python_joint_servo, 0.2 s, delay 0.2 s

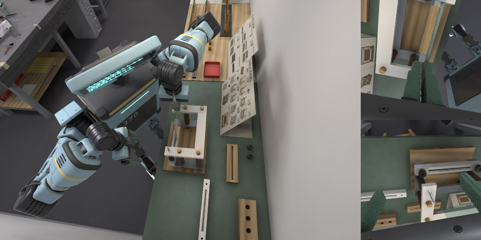R joints 124 50 -70 126 -57 94 -146, 306 -154 373, 1 26 -97, -76 62 16, 110. L joints 153 29 -99 109 -45 91 24, 323 90 417, 1 0 -100, -81 -59 -1, 4. Torso joints 488. Base. Camera 703 -197 1084, -42 32 -85, 72 69 -9
right.servo_j([2.165, 0.870, -1.223, 2.195, -0.993, 1.645, -2.545])
right.gripper.move(0.110)
left.servo_j([2.678, 0.498, -1.727, 1.904, -0.792, 1.591, 0.417])
left.gripper.move(0.004)
torso.move(0.488)
base.move(0.000, 0.000, 0.000)

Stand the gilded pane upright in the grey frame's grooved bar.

right.servo_j([2.161, 0.871, -1.225, 2.197, -0.995, 1.643, -2.546])
left.servo_j([2.624, 0.450, -1.644, 1.997, -0.802, 1.537, 0.572])
left.gripper.move(0.000)
